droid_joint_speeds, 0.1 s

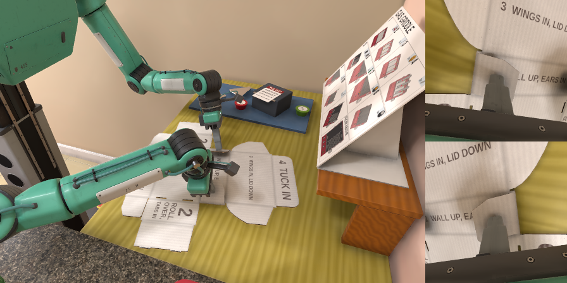R joints 37 23 -49 87 51 -76 33, 624 -85 37, 15 36 -92, 16 -93 -33, 0. L joints 20 12 -25 97 27 -87 40, 597 105 37, 27 -29 -92, 15 -93 33, 0. Torso joints 813. Base. Camera 771 -601 617, -21 76 -61, 96 27 0

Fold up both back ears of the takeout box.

[0.01, -0.04, -0.10, -0.04, -0.12, 0.02, 0.07, 1.00, 0.01, -0.03, -0.08, -0.07, -0.13, 0.03, 0.02, 1.00, 0.003, 0.000, 0.000, 0.00]
